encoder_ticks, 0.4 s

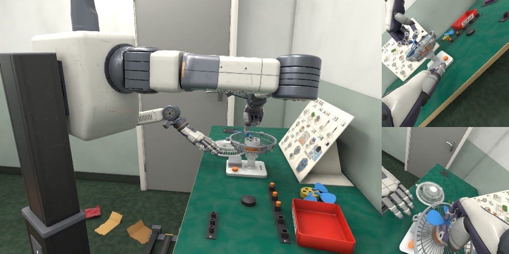R joints 86 62 -99 105 76 -41 23, 562 -232 1034, -5 9 -99, 89 46 0, 2, tips 18 33 107, 19 56 108, 6 45 63, -10 42 56, -22 42 51. L joints 33 21 -55 99 49 -60 -15, 475 -44 907, 3 -8 -100, -37 93 -9, 29, tips 56 -104 74, 26 -141 100, 4 -153 102, -18 -145 97, -40 -122 85. Torso joints 811. Base. Camera -334 -716 1356, 72 63 -29, 65 -76 -1
3021,2750,920,3245,2916,1580,2312,2,18,33,107,19,56,108,6,45,63,-10,42,56,-22,42,51,2420,2281,1427,3174,2601,1361,1882,29,56,-104,74,26,-141,100,4,-153,102,-18,-145,97,-40,-122,85,811,0,0,2048

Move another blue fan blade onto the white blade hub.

3017,2737,916,3230,2922,1570,2300,0,17,38,103,20,48,104,6,45,63,-10,42,56,-21,42,51,2421,2281,1427,3174,2601,1361,1882,29,56,-104,75,26,-144,96,4,-154,102,-18,-145,97,-40,-123,85,811,0,0,2048
